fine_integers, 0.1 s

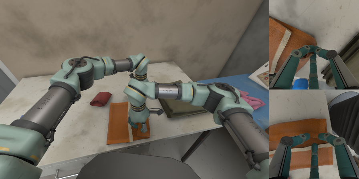R 408 11 832, 1 -9 -100, -87 49 -5, 25, tips 0 -21 147, 17 11 148, -18 12 147. L 604 16 834, 1 -7 -100, 96 -28 3, 0, tips 0 4 147, 7 -3 148, -9 -9 149. Base. Head 6 42. Camera 110 9 1345, 74 8 -67, 10 -99 0
40839,1120,83227,15683,-26725,1279,2534,0,-2062,14675,1692,1109,14777,-1752,1185,14732,60368,1622,83378,24657,18503,-524,7,0,430,14744,682,-256,14784,-911,-859,14852,0,0,0,1042,7327

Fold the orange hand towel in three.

40739,1105,83756,15685,-26723,1284,6011,0,-3728,14661,3228,2034,14751,-3282,2061,14708,60276,1978,84549,24574,18432,-496,4434,0,-2579,12579,-2787,1632,11549,2799,1562,11458,2,-2,-4,1043,7325
